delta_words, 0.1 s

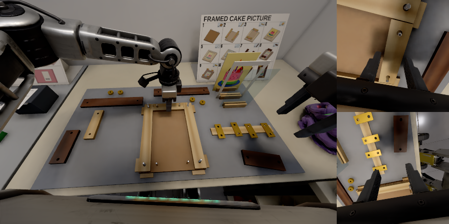R 271 204 130, 0 100 1, 5 1 -100, 48. L 0 358 312, 0 100 0, -5 0 100, 44. Base. Head 2 53. Camera 407, 0 80 60, 100 0 0

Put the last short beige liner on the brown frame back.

R right 0 L left 12 up 29 near 3 cw 3 open 3 B500500500 E500500
